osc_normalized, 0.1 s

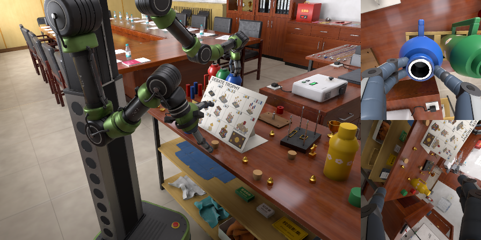R 459 -124 357, 25 76 -60, -28 65 70, 126, tips 0 -75 146, 12 74 147, -12 74 147. L 271 830 225, 0 -1 -100, -67 74 -1, 42, tips 0 30 144, 12 -29 147, -12 -30 146. Base. Camera 729 -831 776, -41 79 -46, 90 44 -5

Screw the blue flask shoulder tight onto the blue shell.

[0.000, 0.000, 0.000, 0.000, 0.000, 0.000, -1.00, 0.000, 0.000, 0.000, 0.000, 0.000, 0.000, 0.000, 0.000, 0.000, 0.003, 0.000, -0.001, -0.002, 0.003, -0.276, 0.57, 0.000, 0.000, 0.000, 0.000, 0.000, 0.000, 0.000, 0.000, 0.000, 0.000, 0.000, 0.000]
